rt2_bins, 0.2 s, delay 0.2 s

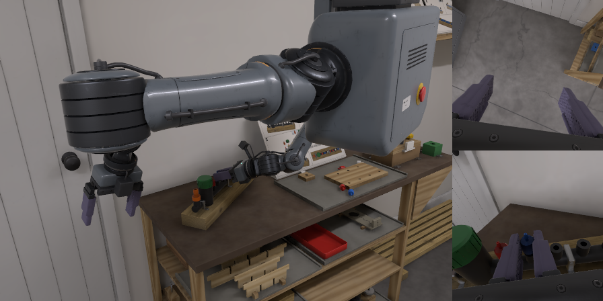R 560 -113 116, 91 24 -33, 25 -97 0, 19. L 407 433 269, 31 16 -94, -15 -97 -21, 94. Base. Camera -290 824 692, 61 -71 -36, -77 -64 -5

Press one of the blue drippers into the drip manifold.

0 127 128 122 127 128 128 230 128 128 128 128 128 128 0 128 128 128
